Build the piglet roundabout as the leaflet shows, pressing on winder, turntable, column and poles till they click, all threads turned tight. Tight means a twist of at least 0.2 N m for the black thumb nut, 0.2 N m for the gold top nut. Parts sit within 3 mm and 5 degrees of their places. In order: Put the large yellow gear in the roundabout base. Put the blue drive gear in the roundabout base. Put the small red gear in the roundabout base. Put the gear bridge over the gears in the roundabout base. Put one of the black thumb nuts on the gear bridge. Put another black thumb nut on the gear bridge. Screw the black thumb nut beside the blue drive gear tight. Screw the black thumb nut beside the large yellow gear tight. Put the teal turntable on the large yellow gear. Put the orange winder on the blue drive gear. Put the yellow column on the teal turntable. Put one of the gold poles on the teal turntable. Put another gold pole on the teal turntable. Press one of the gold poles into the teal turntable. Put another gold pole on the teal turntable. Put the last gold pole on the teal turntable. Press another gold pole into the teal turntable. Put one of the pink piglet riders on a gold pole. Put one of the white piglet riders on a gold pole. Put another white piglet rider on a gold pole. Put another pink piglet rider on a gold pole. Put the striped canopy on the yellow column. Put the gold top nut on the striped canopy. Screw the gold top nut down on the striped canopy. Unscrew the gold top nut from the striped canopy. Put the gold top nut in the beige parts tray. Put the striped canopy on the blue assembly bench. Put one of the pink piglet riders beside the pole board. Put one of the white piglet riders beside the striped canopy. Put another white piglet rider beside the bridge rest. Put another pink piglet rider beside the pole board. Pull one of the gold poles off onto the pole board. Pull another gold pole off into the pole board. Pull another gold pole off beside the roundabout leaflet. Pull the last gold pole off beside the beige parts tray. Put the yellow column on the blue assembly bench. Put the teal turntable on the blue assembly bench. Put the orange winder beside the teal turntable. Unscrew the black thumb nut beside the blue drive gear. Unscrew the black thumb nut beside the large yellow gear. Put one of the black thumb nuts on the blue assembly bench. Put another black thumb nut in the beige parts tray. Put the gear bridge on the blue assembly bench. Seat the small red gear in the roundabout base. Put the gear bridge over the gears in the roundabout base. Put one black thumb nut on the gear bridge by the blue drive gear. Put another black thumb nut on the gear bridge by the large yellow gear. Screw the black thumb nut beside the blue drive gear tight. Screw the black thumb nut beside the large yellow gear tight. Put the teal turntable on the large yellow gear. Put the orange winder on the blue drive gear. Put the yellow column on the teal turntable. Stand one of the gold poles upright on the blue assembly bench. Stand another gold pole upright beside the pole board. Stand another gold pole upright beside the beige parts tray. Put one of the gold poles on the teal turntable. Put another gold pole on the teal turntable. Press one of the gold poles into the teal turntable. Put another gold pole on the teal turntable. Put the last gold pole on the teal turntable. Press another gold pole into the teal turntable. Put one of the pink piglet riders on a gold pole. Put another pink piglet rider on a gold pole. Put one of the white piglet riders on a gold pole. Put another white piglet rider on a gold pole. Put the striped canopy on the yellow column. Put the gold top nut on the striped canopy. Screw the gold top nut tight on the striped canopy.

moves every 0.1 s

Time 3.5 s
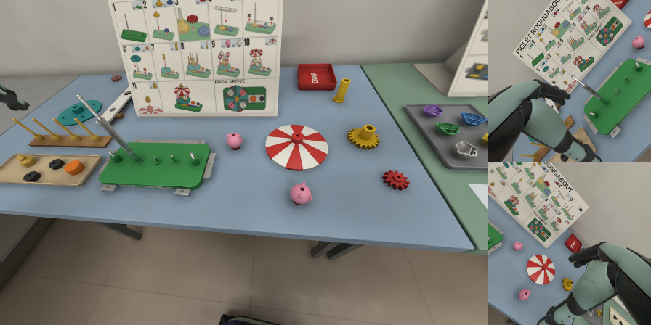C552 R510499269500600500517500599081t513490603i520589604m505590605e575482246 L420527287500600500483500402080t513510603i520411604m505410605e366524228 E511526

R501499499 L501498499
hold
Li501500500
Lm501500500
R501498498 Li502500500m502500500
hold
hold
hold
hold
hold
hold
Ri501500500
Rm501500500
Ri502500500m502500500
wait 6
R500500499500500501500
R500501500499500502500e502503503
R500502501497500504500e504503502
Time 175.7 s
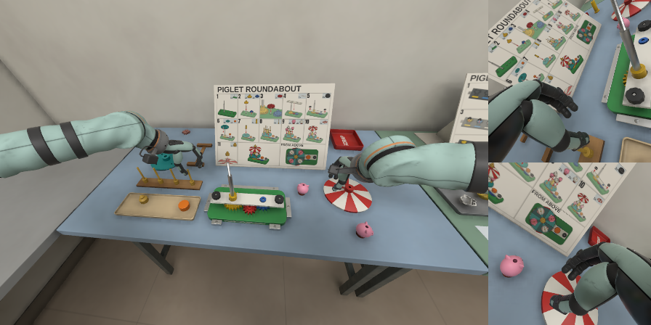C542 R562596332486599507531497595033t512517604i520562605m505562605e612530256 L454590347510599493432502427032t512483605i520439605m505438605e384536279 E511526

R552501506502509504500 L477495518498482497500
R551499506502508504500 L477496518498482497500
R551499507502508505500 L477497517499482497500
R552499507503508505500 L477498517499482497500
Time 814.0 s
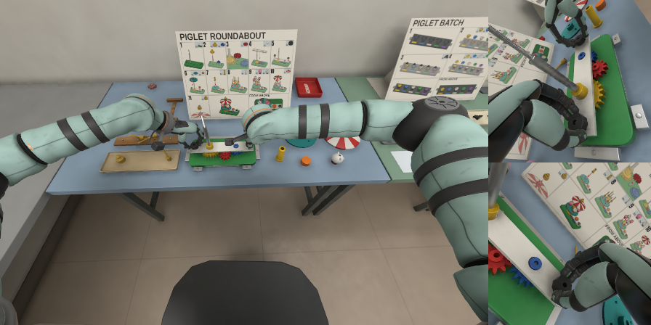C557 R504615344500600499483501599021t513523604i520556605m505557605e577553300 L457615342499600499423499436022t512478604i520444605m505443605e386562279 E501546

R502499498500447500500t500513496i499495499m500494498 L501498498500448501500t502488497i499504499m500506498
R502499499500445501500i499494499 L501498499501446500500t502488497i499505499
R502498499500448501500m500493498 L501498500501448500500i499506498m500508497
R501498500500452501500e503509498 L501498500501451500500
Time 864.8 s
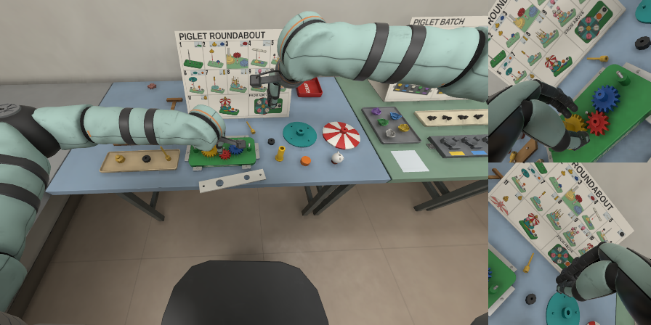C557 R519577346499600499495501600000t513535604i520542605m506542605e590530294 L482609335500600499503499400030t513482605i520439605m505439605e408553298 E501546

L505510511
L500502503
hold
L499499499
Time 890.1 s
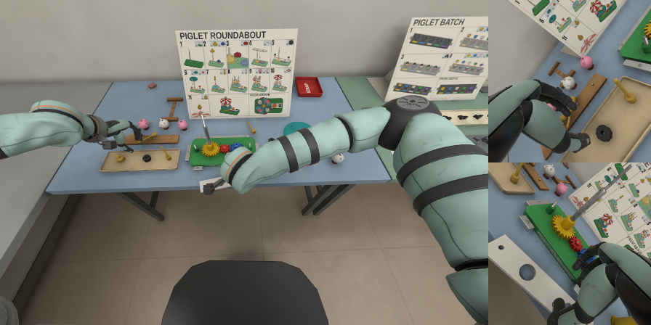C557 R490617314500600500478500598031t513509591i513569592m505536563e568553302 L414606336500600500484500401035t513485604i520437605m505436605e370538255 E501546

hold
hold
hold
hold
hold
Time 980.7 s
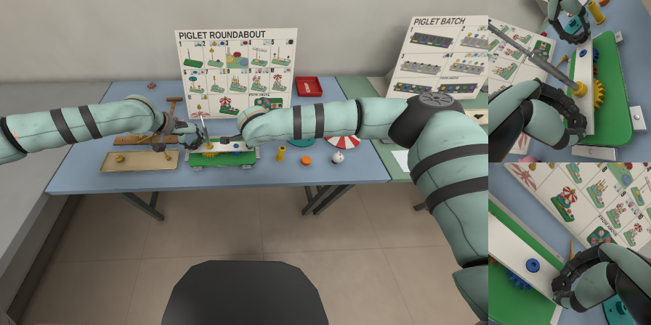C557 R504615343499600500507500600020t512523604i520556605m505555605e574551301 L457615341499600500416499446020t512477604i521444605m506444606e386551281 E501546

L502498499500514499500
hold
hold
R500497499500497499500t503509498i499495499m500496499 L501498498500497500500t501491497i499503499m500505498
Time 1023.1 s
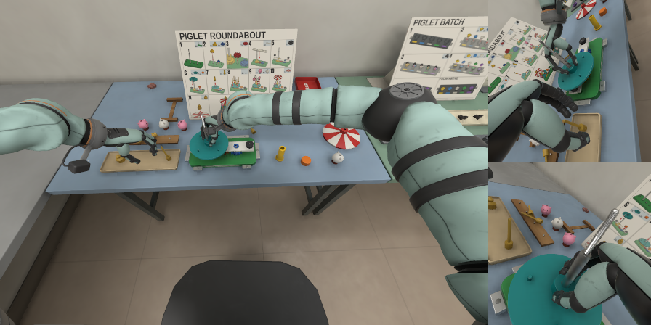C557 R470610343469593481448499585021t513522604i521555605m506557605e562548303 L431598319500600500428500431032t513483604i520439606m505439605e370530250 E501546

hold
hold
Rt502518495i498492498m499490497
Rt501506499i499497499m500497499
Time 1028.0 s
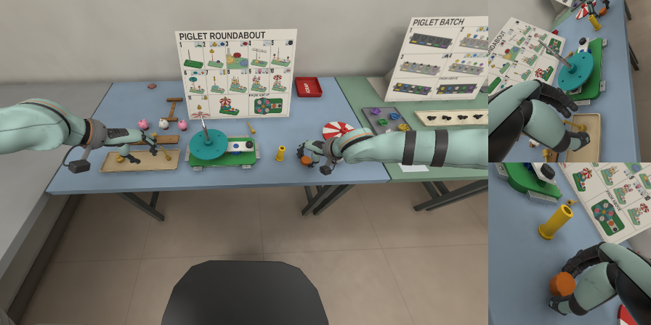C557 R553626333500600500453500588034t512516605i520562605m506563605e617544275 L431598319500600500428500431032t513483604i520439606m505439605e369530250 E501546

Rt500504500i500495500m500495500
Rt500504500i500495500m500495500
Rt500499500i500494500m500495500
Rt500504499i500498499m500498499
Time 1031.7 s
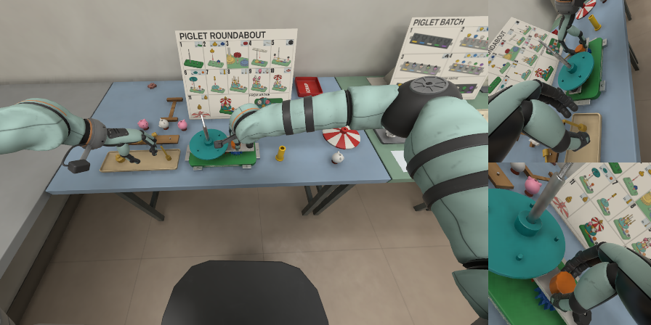C557 R493615344497600499477501597027t513519604i520558605m506559605e568546303 L431598319500600500428500431032t513483604i520439606m505439605e370530250 E501546

R501501499t501523493i499488497m499489496
R501502499t501524492
R502504499t501525492i498487497m500488496
R502505499
R501507499
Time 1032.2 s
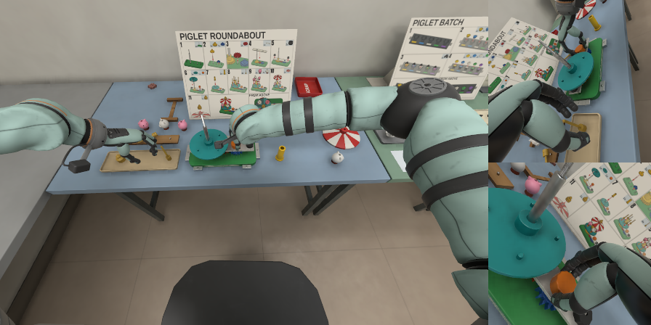C557 R493616344497600499477500597026t512519604i520558605m506558605e568546303 L431598319500600500428500431032t513483604i520439606m505439605e370530250 E501546

hold
R502507499
R502504499t503524492m499488496
R501501499499500500500
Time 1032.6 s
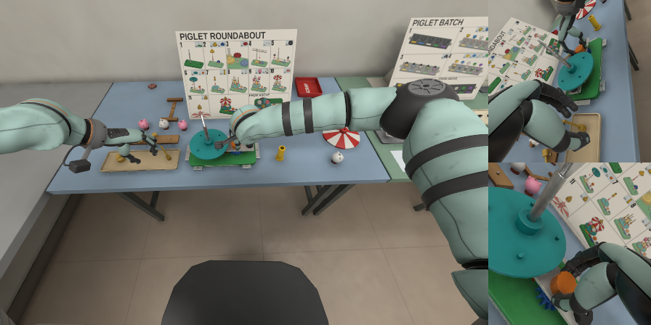C557 R493616344497600499477500597026t512519604i520558605m506558605e568547303 L431598319500600500428500431032t513483604i520439606m505439605e370530251 E501546

R501499499e498497500
R502497499
R502496499
R501495499
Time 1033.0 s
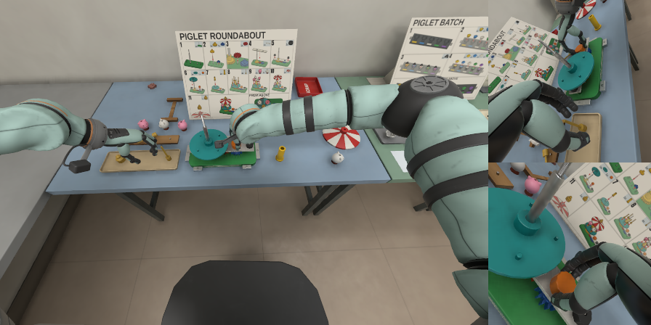C557 R493616344497600498477501597026t513520604i520558606m505558605e568545303 L431598319500600500428500431032t513483604i520439606m505439605e370530250 E501546

hold
R501498498
R501500498
R501501499
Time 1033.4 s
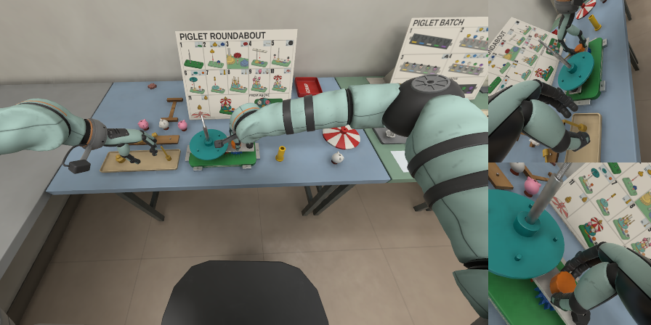C557 R493615344497600499477501597026t513520604i520558606m505558605e568545303 L431598319500600500428500431032t513483604i520439606m505439605e370530250 E501546

R501501499
R501501499
hold
hold
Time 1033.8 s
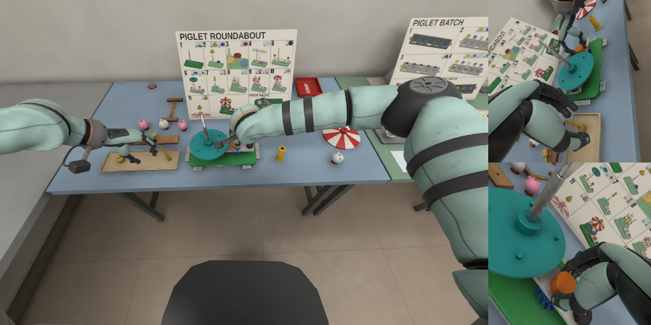C557 R493616344497600499477501597026t513520604i520558606m505558605e568546303 L431598319500600500428500431032t513483604i520439606m505439605e370530250 E501546

hold
R501499499t500512497i499493498m500494498 L522500505499500499500t500501500i500499500m500499500
Rt500501500i500500501m500499500 L543502510497500497500
R501498499t500499500i500501500m500501500 L551502513496500496500e516514545
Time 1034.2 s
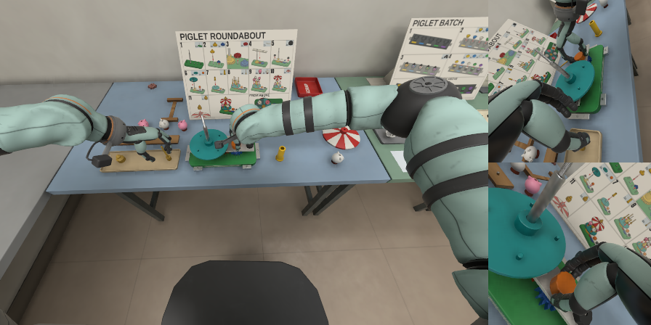C557 R493616344497600499477501597028t513518604i520559606m505559605e568546303 L443599322503600496428500431033t513484604i520438606m505438605e372534258 E501546

R501495499t500499500i500502500m500502500 L552502513496500496500e519515544
R501485499t500499500i500502500m500502500 L552502512496500496500e523516543
R503473500t500498500i500503500m500503500 L551502511496500495500
R508464503500498500500t500494500i500507500m500506500 L552501511496499495500
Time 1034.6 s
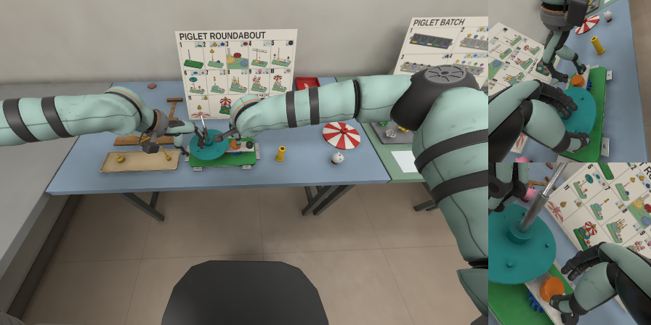C557 R493608344497600499476501597033t513516604i520562606m505562605e569541302 L466601327509599489428499431034t513484604i520438606m505438605e382540276 E501546

R515460508500495500500t500495500i500506499m500505500 L552502512496499495500
R521458513500492500500i500503499 L552502513497500495500
R524458516500491500500t500499500 L552503513497500495500
R526459517501491499500 L552503512496500495500
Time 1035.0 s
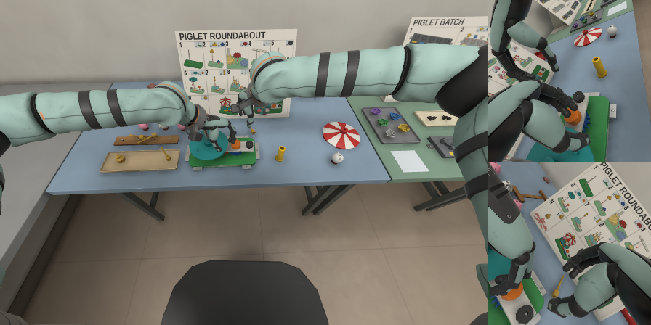C557 R502590350498600499465500594041t512512604i520566605m505566605e578532299 L488603333516597482428499431034t513484604i520438606m505438605e397546291 E501546

R525459517501491499500 L552502512496500495500
R525458517500491500500 L551502512497500495500
R525459516500490500500 L551503512497500495500e545511519
R525459516501490499500 L551503513497500495500
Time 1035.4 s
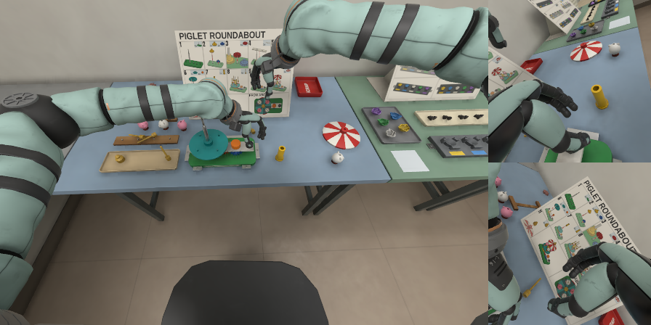C557 R513572358498600499452500587042t512512604i520566605m505566605e586526295 L511604338522594475427499431034t513484604i520438606m505438605e416550301 E501546

R525459517501491499500 L549503512497499495500
R523461516501492499500 L539506508498499496500
R520467513501492499500 L527509503499500497500
R511480506e497495500 L513506500
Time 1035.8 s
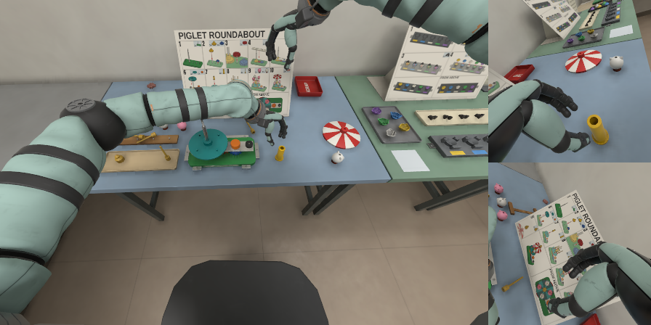C557 R523557365499600500441500581042t512512604i520566605m505566605e588524293 L527608341526592471427499432034t513484604i520438606m505438605e432556304 E501546

R502493501
R499497499
R499499499500500500500
hold
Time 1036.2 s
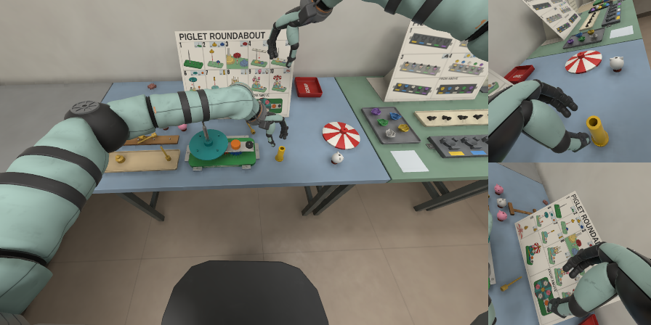C557 R523557365499600500441500581042t512512604i520566605m505566605e588523293 L527608341526592472427500431034t513484604i520438606m505438605e433557304 E501546

hold
hold
hold
R499498497
L498498498
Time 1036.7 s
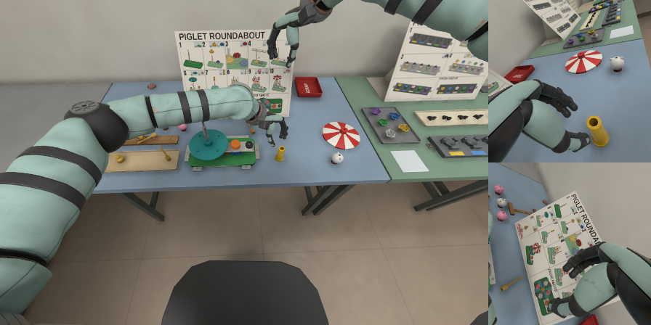C557 R523557365499600500441500581042t512512604i520566605m505566605e588523293 L527608341526592472427500431034t513484604i520438606m505438605e433557304 E501546

hold
L499498499
hold
hold
L503507495
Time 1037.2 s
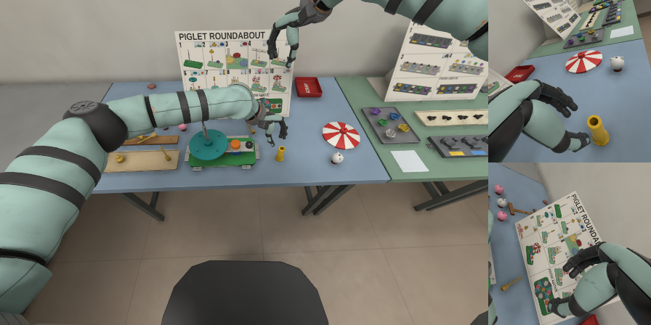C557 R523557365499600500441500581042t512512604i520566605m505566605e588523293 L527608341526592472427500431034t513484604i520438606m505438605e433557304 E501546

L507515492499500500500
L508519492
L506519493
L505516493
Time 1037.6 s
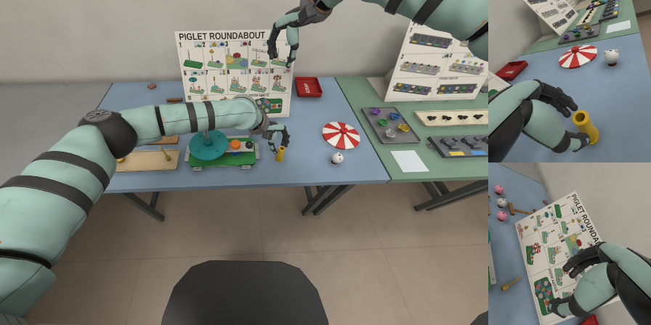C557 R523557365499600500441500581042t512512604i520566605m505566605e588523293 L530617338526592471427499431034t513484604i520438606m505438605e436562303 E501546

L503511494
L501505496
hold
hold
Lt500497500i500504500m500502500
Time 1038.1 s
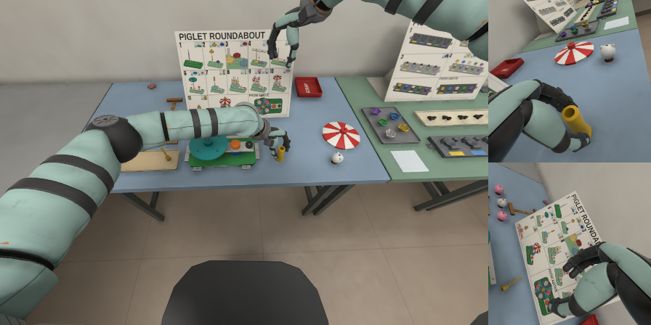C557 R523557365499600500441500581042t512512604i520566605m505566605e588523293 L531620337526592471427499431034t513484604i520438606m505438605e437564303 E501546

Lt500495500i500506500m500505500
Lt500495500i500506500
Lt500495500i500507499m500505500
Lt500496500i500507499m500505500
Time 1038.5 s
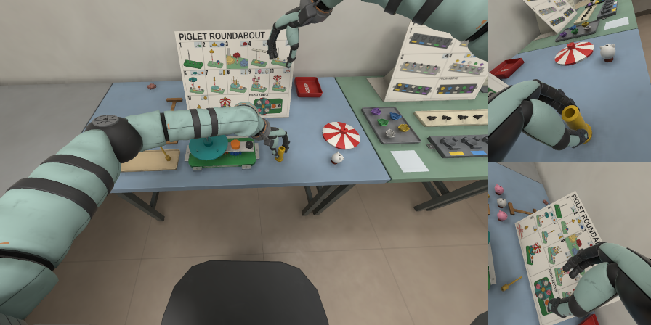C557 R523557365499600500441500581042t512512604i520566605m505566605e588523293 L531620337526592471427499431021t513478604i520446605m505443605e437564303 E501546

Lt500496500i500506500
Lt500496500i500504500m500505500
Lt500501500i499499500m500505500
Lm500505500
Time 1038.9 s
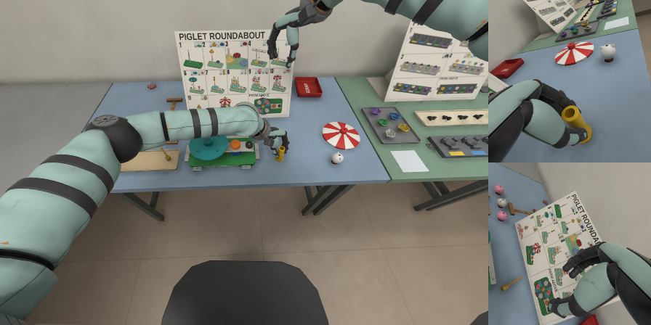C557 R523557365499600500441500581042t512512604i520566605m505566605e588523293 L531620337526592471427499431017t513478605i520448605m505448606e437564303 E501546

Lt500495499i499503499m500501499
Lt501488497i499507498m500501498
Li500506499
L499496499m500503499
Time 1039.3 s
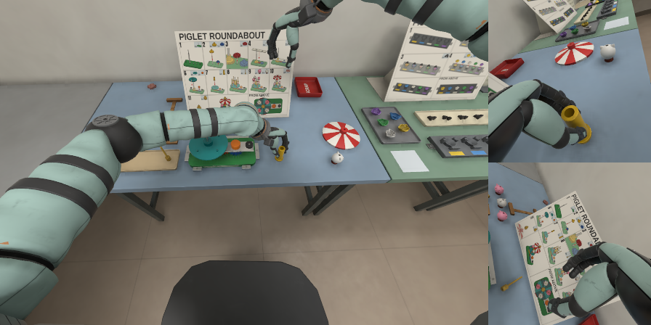C557 R523557365499600500441500581042t512512604i520566605m505566605e588523293 L531620337526592471427499431015t513476604i520449605m505447605e437564303 E501546

L497485499500499499500i499506499m500504499
L492473499
L479466500500497500500t501490498
L467462501500496500500t501489497i499507497m500505498
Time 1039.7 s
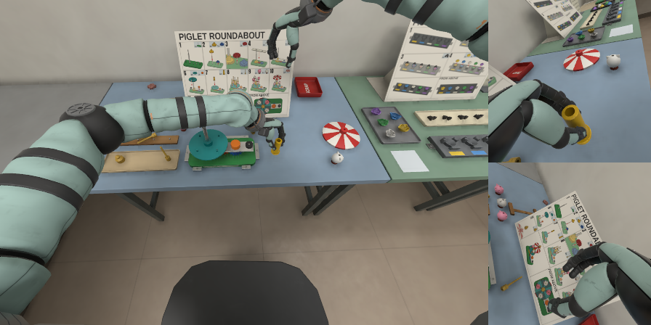C557 R523557365499600500441500581042t512512604i520566605m505566605e588523293 L524609338528592472430500429015t513476604i520449606m505447605e431558304 E501546

L461461502500495500500t501487497i499508497e465473497
L460461502500495500500t502487496m500506497e465472494
L460462502499495501500
L459463502499495501500
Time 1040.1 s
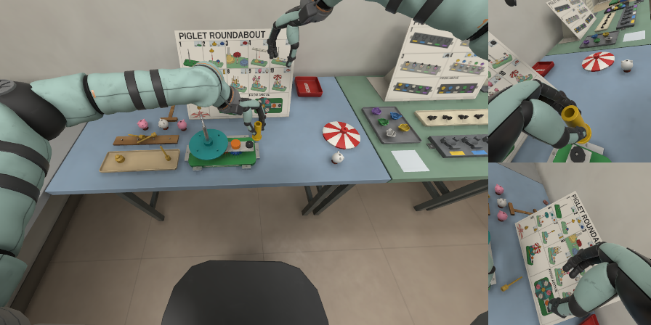C557 R523556365499600500441500581042t512512604i520566605m505566605e588523293 L507592339530592475436500423014t513475604i521450605m506448605e415545301 E501546

L458464503499495500500m499505498
L456466503499495500500
L455468503500495500500
L454470503500496501500
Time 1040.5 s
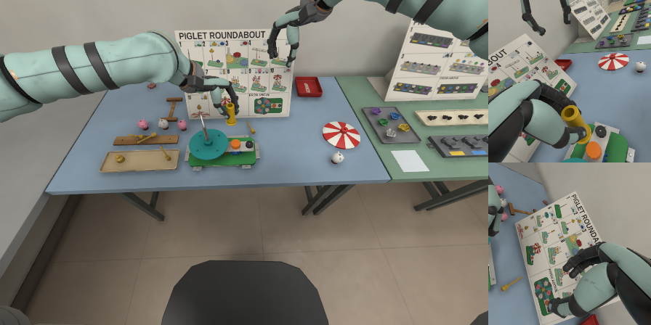C557 R523556365499600500441500581042t512512604i520566605m505566605e588523293 L488578341532592478442500418014t513475604i521450605m505448605e400537293 E501546

L453472502499496501500
L455474503499495500500
L465485502499496500500
L477496501
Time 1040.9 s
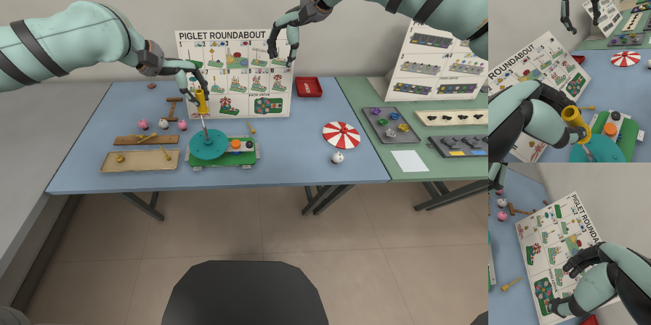C557 R523556365499600500441500581042t512512604i520566605m505566605e588523293 L471570343533592478447499415014t513475604i521450605m505448605e389533284 E501546

R500499499 L488500500500499501500
L497499500
hold
hold
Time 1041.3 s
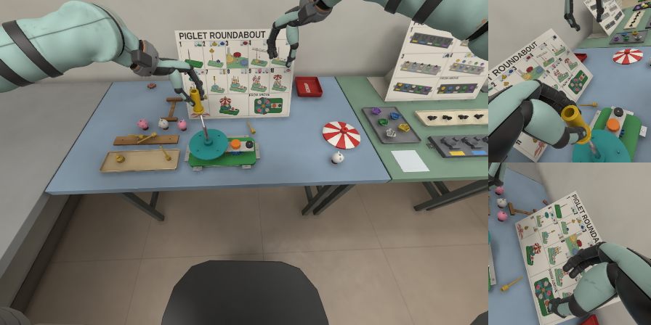C557 R523557365499600500441500581042t512512604i520566605m505566605e588523293 L469571343533592479448499415014t513475604i521450605m505448605e388533282 E501546

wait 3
L501499499
hold
hold
Lt503487496i498508497
hold
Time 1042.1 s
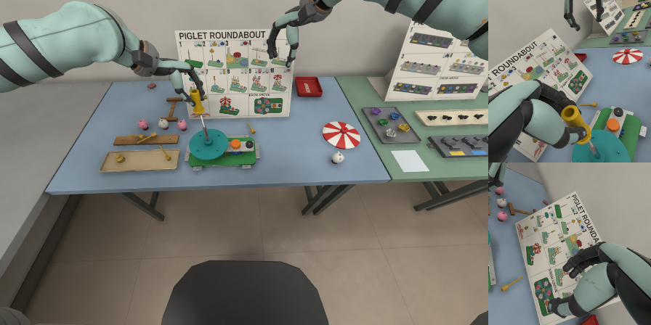C557 R523557365499600500441500581042t512512604i520566605m505566605e588523293 L469571343533592479448499415014t513475604i520450605m505448605e388533282 E501546

L501501498500500499500
L502505497501500498500
L502510497501500498500
L501514498
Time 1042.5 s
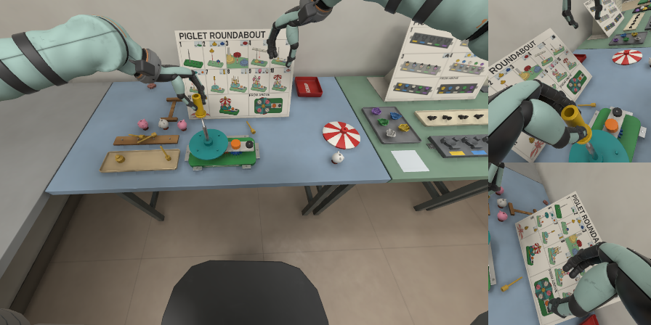C557 R523557365499600500441500581042t512512604i520566605m505566605e588523293 L470575342535591479448501415014t514475604i520450605m505448605e387535282 E501546

L501519498
L501522498e502508503
L500518499
L500508499
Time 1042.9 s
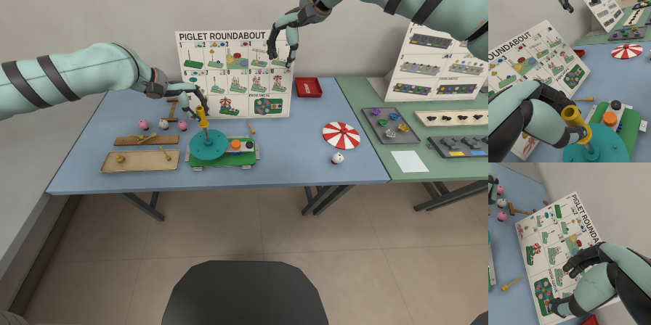C557 R523557365499600500441500581042t512512604i520566605m505566605e588523293 L470583343535591479448501415014t514475604i520450605m505448605e387538282 E501546

hold
hold
hold
L500500499501500500500
L500502499
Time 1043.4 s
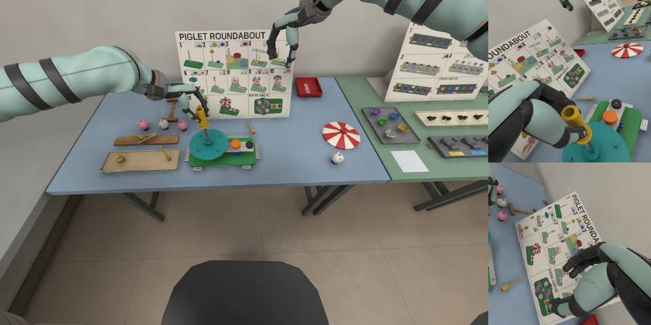C557 R523557365499600500441500581042t512512604i520566605m505566605e588523293 L470584343535591480448501415014t514475604i520450605m505448605e387539282 E501546

L500503499501500501500
L501503499
L501503499
L500503499
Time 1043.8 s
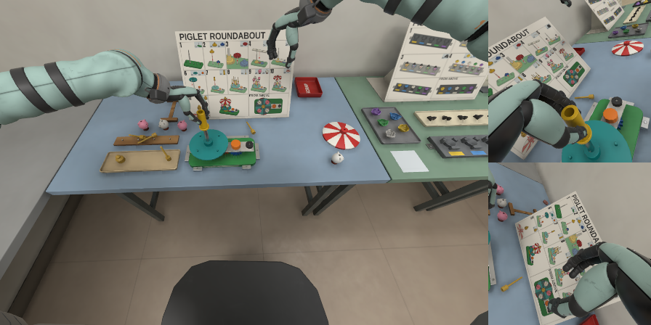C557 R523557365499600500441500581042t512512604i520566605m505566605e588523293 L470586343534592480448501415014t514475604i520450605m505448605e387540283 E501546

hold
L501499498t501487497i498509497m500504499
L501499498
hold
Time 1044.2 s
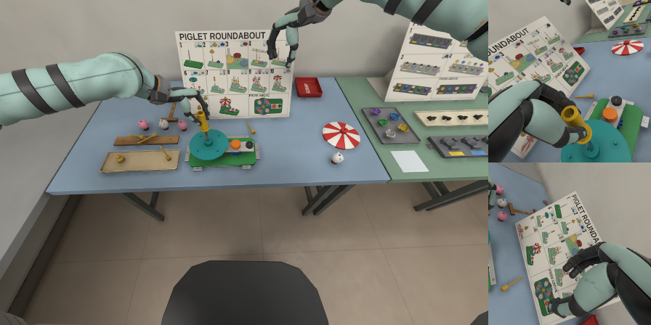C557 R523557365499600500441500581042t512512604i520566605m505566605e588523293 L470587343534592480448501415014t513475605i520450605m505448605e387540283 E501546

L500500499
L500510499
L501521499
L501525499
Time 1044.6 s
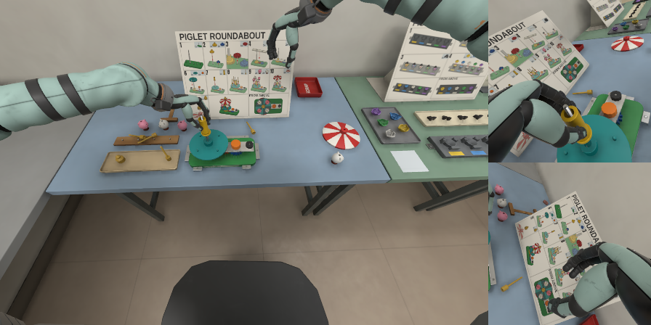C557 R523557365499600500441500581042t512512604i520566605m505566605e588523294 L470594343534592480448501415014t513475605i520450605m505448605e387543283 E501546

L500524499
L500517499
L501510498
L501504498
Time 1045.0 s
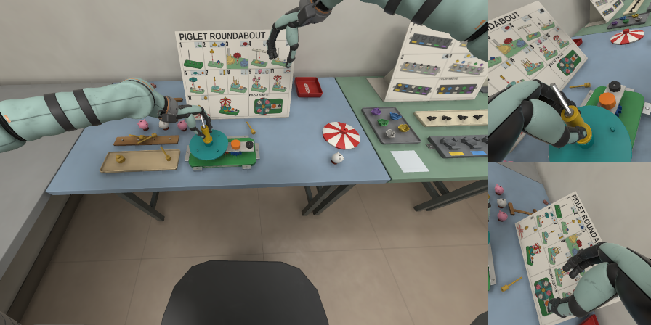C557 R523557365499600500441500581042t512512604i520566605m505566605e588523293 L470601343535592480448501415014t513475605i520450605m505448605e387547283 E501546

hold
hold
Lt503481493i498512495m500508497
L500500499t503477491i497514494m500509496
L500502499t503476491i497516494m500511496
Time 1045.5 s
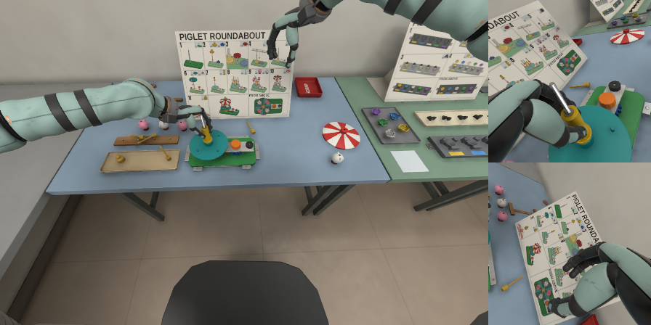C557 R523557365499600500441500581042t512512604i520566605m505566605e588523294 L470601343535592481448501415013t513475604i520450605m505448605e387547283 E501546

L500504499
L500506499
L500507499
L500508499
